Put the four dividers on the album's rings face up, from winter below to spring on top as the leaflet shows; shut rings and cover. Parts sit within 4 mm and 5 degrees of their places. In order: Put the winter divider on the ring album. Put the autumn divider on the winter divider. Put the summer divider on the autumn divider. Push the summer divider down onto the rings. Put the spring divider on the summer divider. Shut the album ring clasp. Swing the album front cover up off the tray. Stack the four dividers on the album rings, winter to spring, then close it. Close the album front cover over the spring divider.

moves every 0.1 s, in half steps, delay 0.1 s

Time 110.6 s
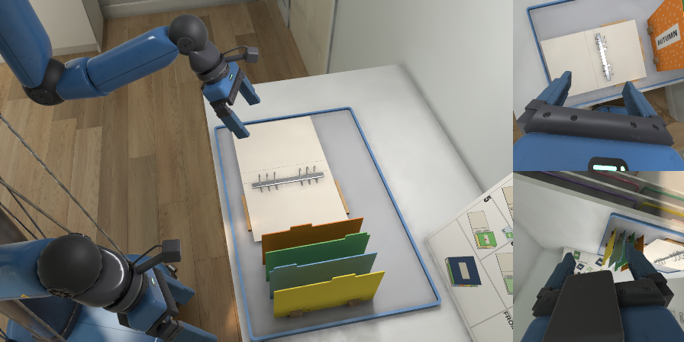C551 R474673312559581499456533584094e362646321 L492673425547588492477504403094e389646427

hold
B500500506
B500500521
B500500537
B500500545
B500500540
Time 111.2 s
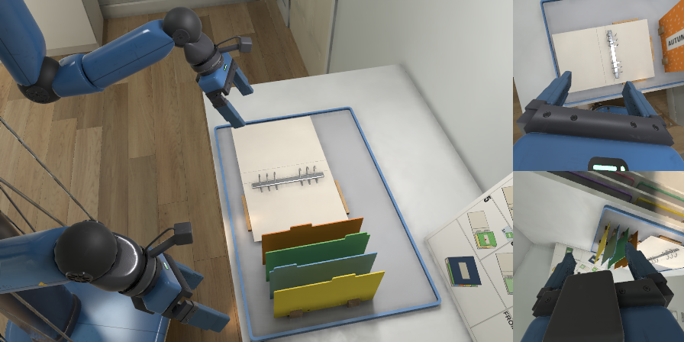C551 R478673322559581504450533580094e365646322 L488673436547588496485504401094e386646429

B500500526
hold
hold
hold
hold
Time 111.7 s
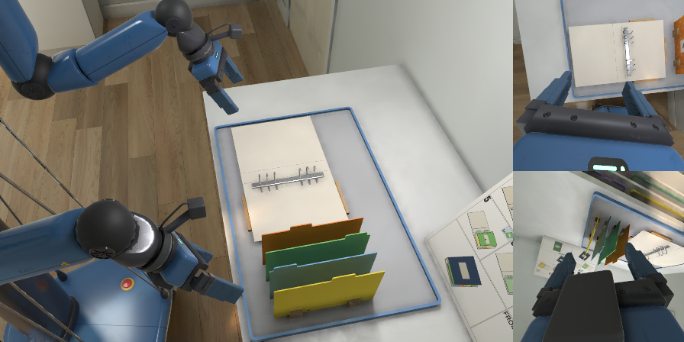C551 R482673330559581508445533576094e370646323 L484673444547588499492504400094e381646431

hold
hold
R507504506479472494460 L507512496502514499460
R514512510457442489460 L516524488505528497460
R518516511447428488460 L521534483507538498460
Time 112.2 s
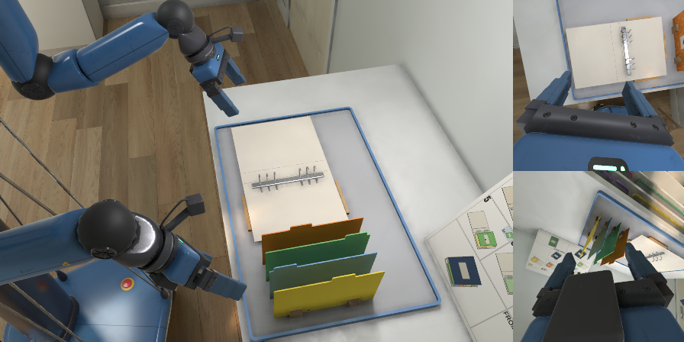C551 R483674331560580507435543563094e370646323 L485675443548588497484505401094e382646431

R520516511443422487500 L523540481509544496500
R521516514440418486460 L526544480510546494460
R521516516438418486460 L526544480510546494460
R521516516438420484470 L528544480508548492471
R519516513436420483500 L528546478509548490500
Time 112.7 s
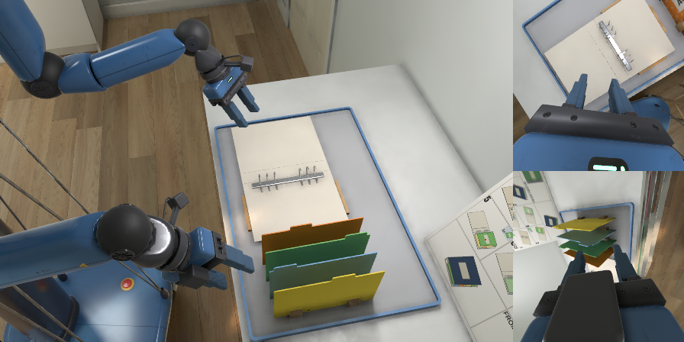C551 R489678335563577509427563473054e372646323 L492687438547587484445515418034e386646432

R519516513436420483500 L528550478509546488500
R519516513436422483500 L529548477510546486500
R519516513434424483500 L528548478510544484500
R519514513434424483500 L528544480510540484500
R517512513440432484500 L523538483509532488500
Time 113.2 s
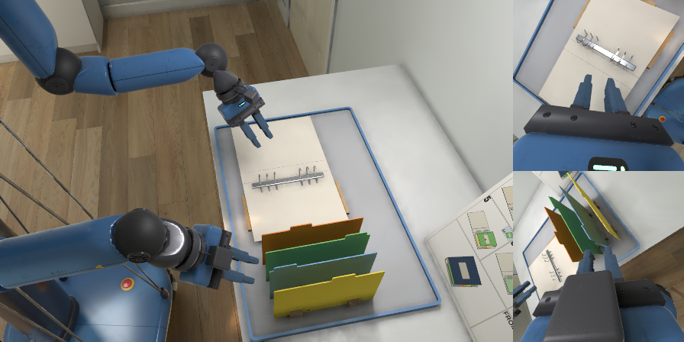C551 R494683338567573511485529405024e375646323 L501701432548583471418530450026e393644434

R514510510452446487500 L518528488507524489500
R507506506473470493500 L508516494504514493500
L501504498
R498500499
R498500499500500500500
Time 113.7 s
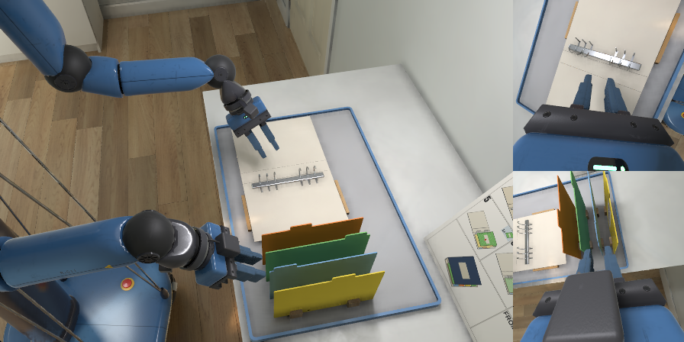C551 R497685340569572512518500402024e377646323 L504706429549581467414537465026e398643435

hold
R502502501
R518518503
R534534505
R542540507
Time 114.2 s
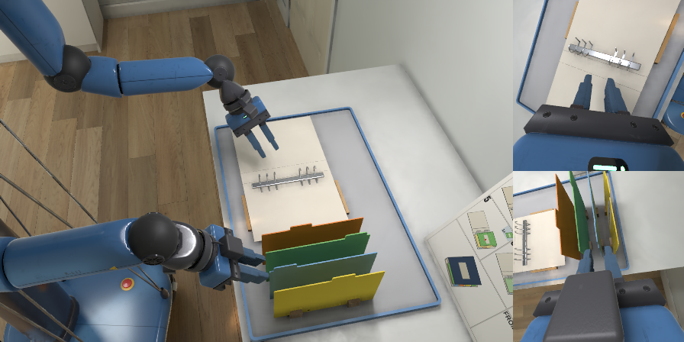C551 R499688341569572512518500402024e379646324 L504706429549581467414537465026e398644435

R542542507
R535538507
R526528505
R512514501
hold
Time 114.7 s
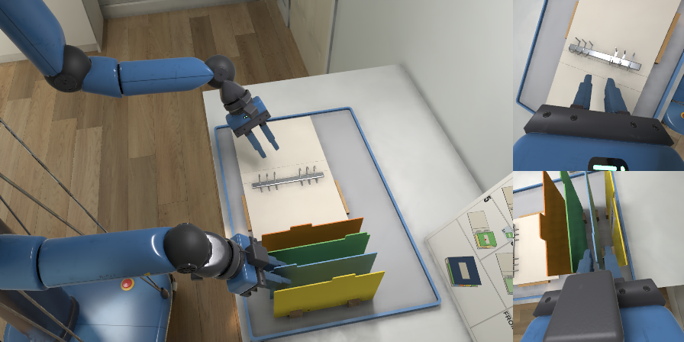C551 R509698342568572512518500402024e390644325 L504706429549581467414537465026e398644435

hold
R498500499500498500476
R500500500
hold
hold
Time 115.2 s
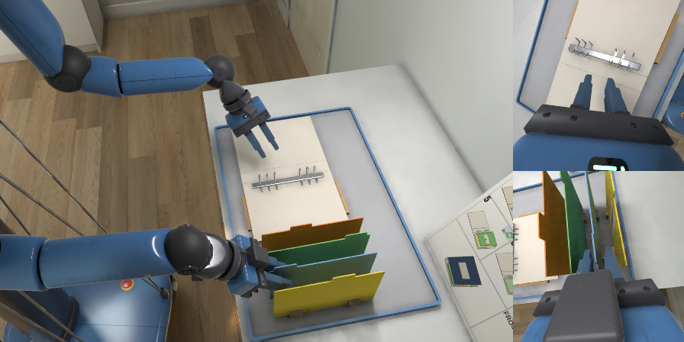C551 R509698342568572513519500402024e390644325 L504706429549581467414537465026e398644435

hold
hold
hold
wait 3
R500462500
R501422498502502501500
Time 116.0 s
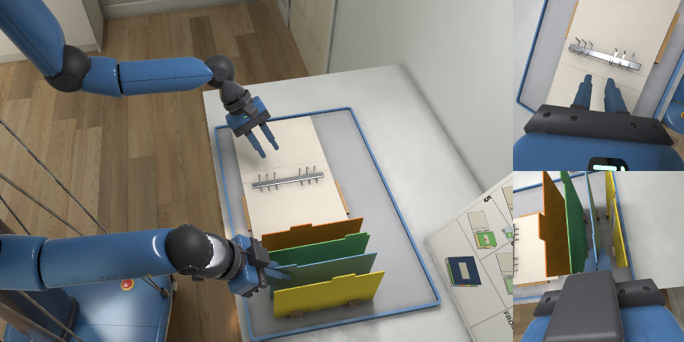C551 R509698342568572513519500402005e390644325 L504706429549581467414537465026e398644435

R502396494508502502500
R503382488517500505500
R505378481528500505500
R504388485535500507500
R499426520541500509500
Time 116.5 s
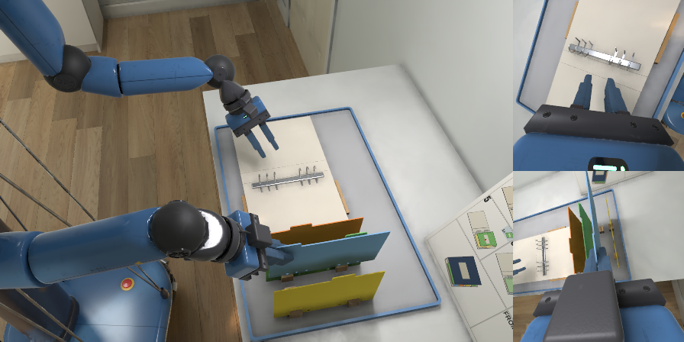C551 R509670340566572521517513402005e392644324 L504706429549581467414537465026e398644435

R491472560546500508500
R484510585548500506500
R479536596547500508500
R479560598546500508500
R480576594544500507500
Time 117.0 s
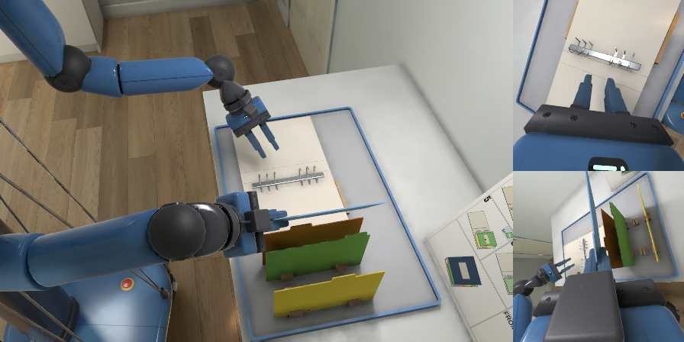C551 R507665356561561550515553417005e392644324 L504706429549581467414537465026e398644434

R481584590540500506500
R482586586537500508500
R483584582535500507500
R483578574531500506500
R486566552520500503500
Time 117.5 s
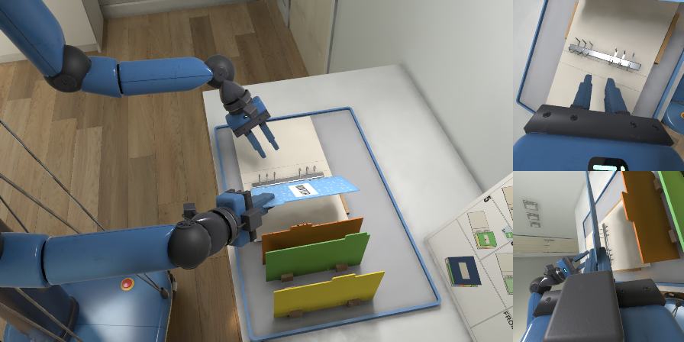C551 R502689383557540571510583445005e393644327 L504706429549581467414537465026e398644434

R492550529508502502500
R497528512
R498508501500500500500
hold
hold
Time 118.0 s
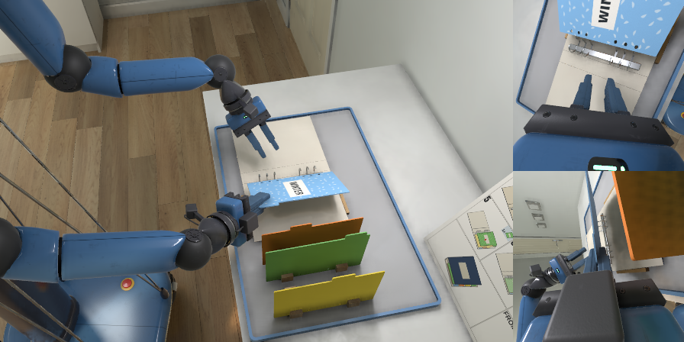C551 R500698389557537573508586450005e396643329 L504706429549581467414537465026e398644435

R501508504501498498500
R500514506503496497500
R501512504
R500512500
R500514500
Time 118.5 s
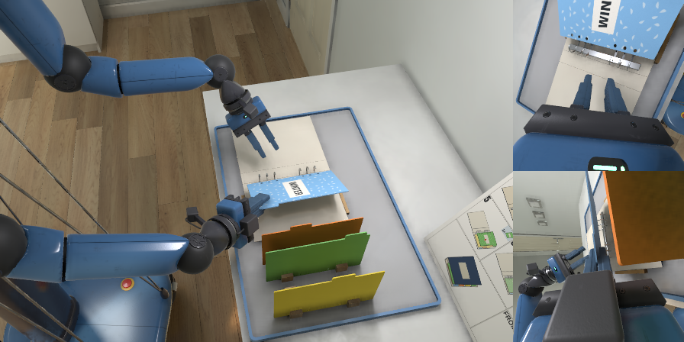C551 R500700390557535575510587452005e399642329 L504706429549581467414537465026e398644435

R498516499
R500516500
R500516500
R500514500
R500512500
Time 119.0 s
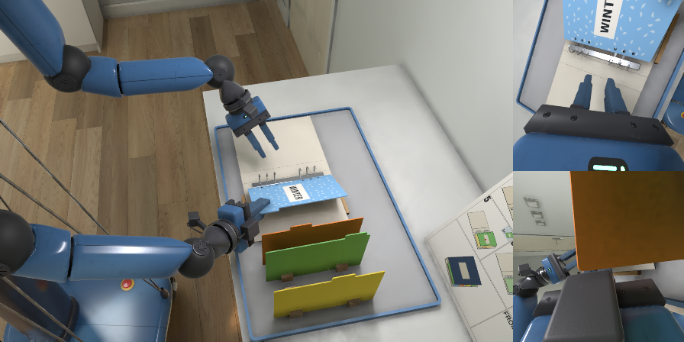C551 R500705390557535575510587452005e402641330 L504706429549581467414537465026e398644434

hold
hold
hold
R498500501500500500540
hold
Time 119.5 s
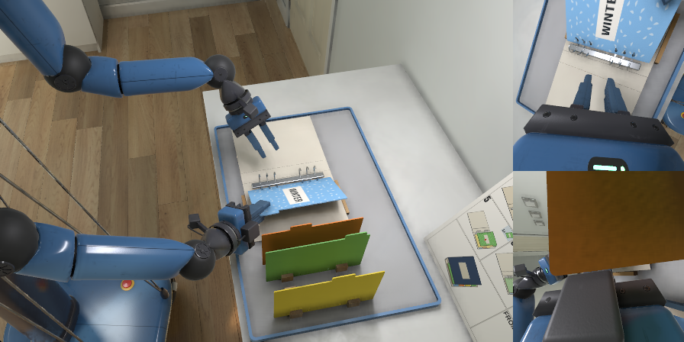C551 R500707390557535575510587452005e403640330 L504706429549581467414537465026e398644435

hold
hold
hold
hold
hold
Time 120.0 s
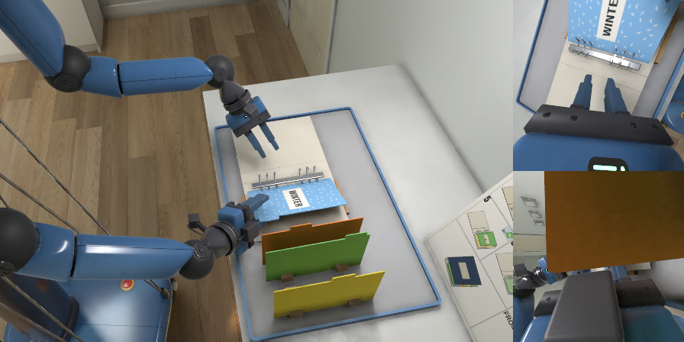C551 R500707390557535575510587452044e403641330 L504706429549581467414537465026e398644435

hold
R501502496500506506500
R503506490504516516500
R502510486508522523500
R502510484507526527500
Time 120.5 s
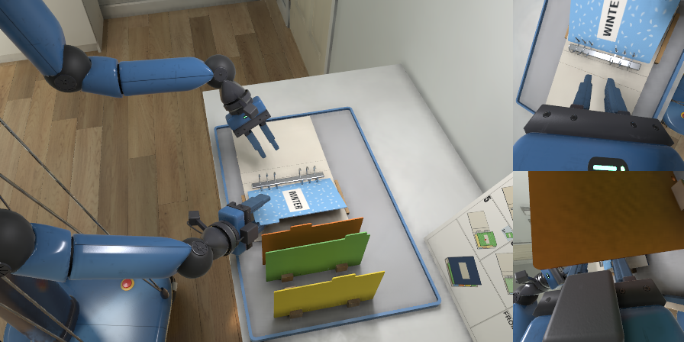C551 R501708388559538571499588453045e401641330 L504706429549581467414537465026e398644435

R500512484507526527500
R500512484508526525500
R497510479506524524500
R491508473505520520500
R484504467505514514500
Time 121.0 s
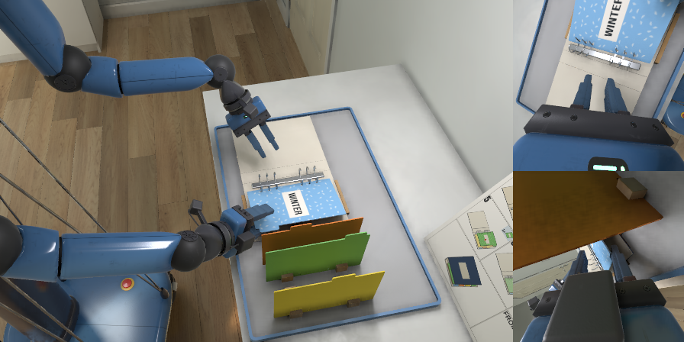C551 R500711383565548559468587463045e396643330 L504706429549581467414537465026e398644435

R477502461
R479500468
hold
hold
hold
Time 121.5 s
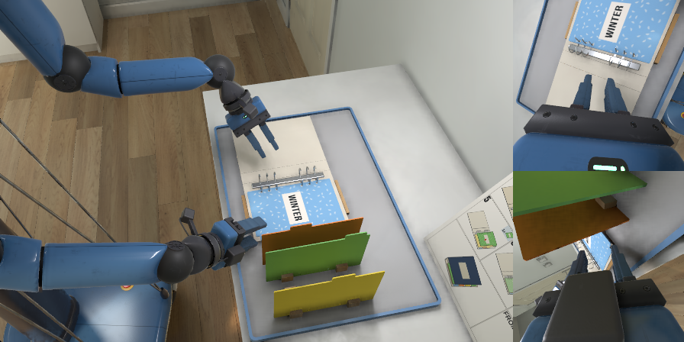C551 R496711376565550557463586466045e389644327 L504706429549581467414537465026e398644435

hold
R488488491485492496478
R476476481470486490500
R472470474460484487500
R474468475456482486500
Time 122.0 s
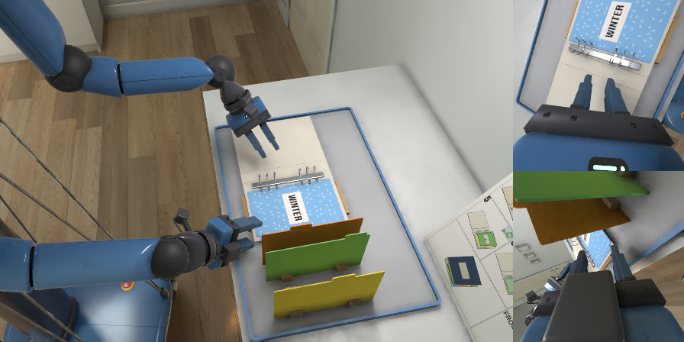C551 R493708373563556553470582451044e385645326 L504706429549581467414537465026e398644435

R480468474454480486500
R486468476454480486500
R493466478454480488500
R502466478454480488500
R508466477454480486500
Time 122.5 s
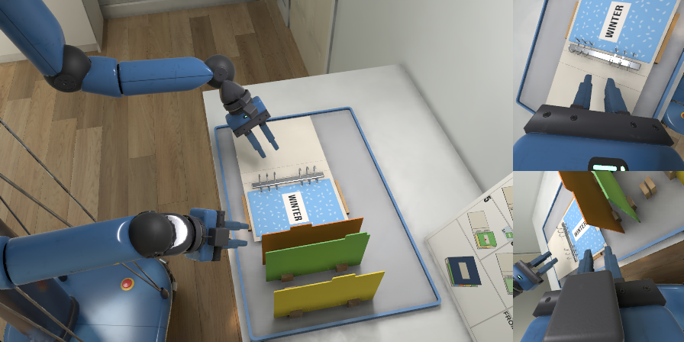C551 R489699366563568537491554416023e376646324 L504706429549581467414537465026e398644435

R511464480454480486500
R517462482454480486500
R521464483454482486500
R518468486460484487500
R516474488467486491500
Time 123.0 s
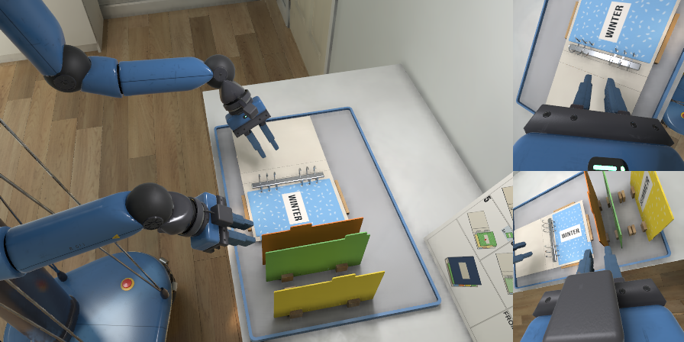C551 R493689361567572518513512402023e378646325 L504706429549581467414537465026e398644435

R510484492483492495500
hold
hold
hold
R514518504
R529534508498500499500
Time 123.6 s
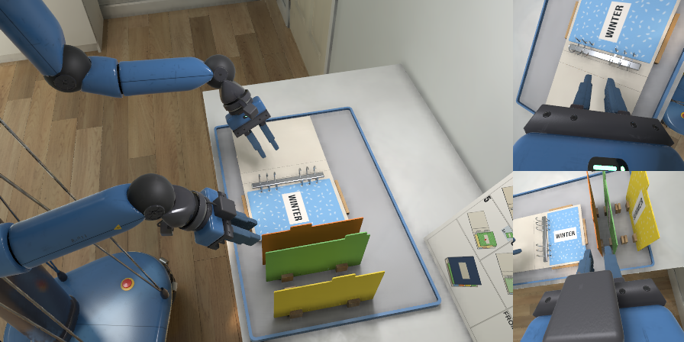C551 R495686360568572513518501402023e379646325 L504706429549581467414537465026e398644435

R537538508
R537538508
R533532507
R524524504
R512512503
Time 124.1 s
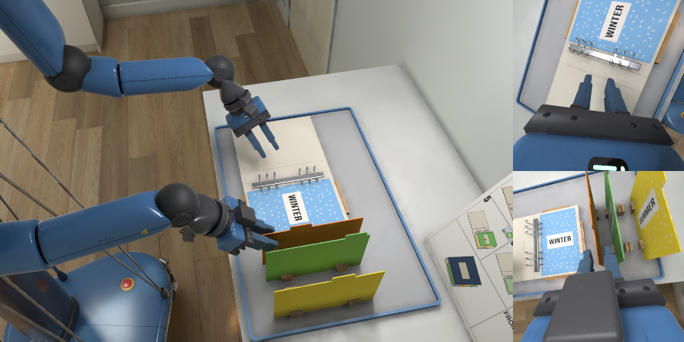C551 R504696362568572512518500402023e389644328 L504706429549581467414537465026e398644435

R502504501
hold
R498498499500502500476
hold
R500500500
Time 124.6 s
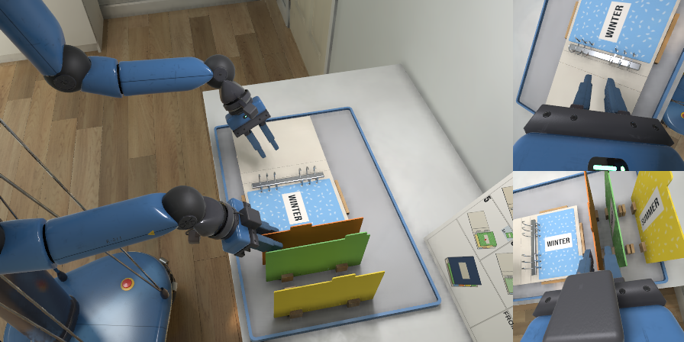C551 R505698362569572512518500402023e390644329 L504706429549581467414537465026e398644435

hold
hold
hold
hold
hold
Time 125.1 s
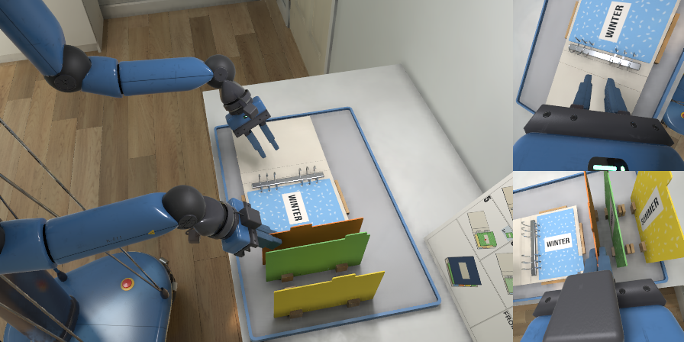C551 R506698362568572512517500402005e390644329 L504706429549581467414537465026e398644435

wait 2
R499458502502498501500
R500422506508498502500
R497434518526500505500
R495462528544500507500
R493482533549500509500
